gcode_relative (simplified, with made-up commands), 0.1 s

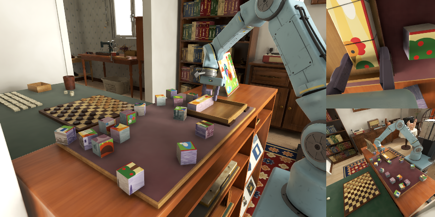R 517 -237 52, 0 27 -96, 100 1 0, 46. Base. Camera 125 559 309, 58 -74 -34, -78 -62 0

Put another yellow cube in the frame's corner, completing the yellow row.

G91 G1 X0.8 Y-0.6 Z1.9
